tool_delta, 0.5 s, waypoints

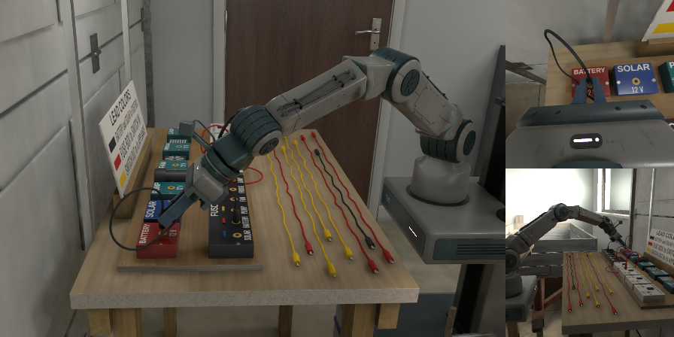R -141 413 815, -69 72 -6, -8 0 100, 11. Base. Camera 1266, 1 36 93, 100 -3 0

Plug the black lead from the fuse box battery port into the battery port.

R493500507500500500489 B500500500
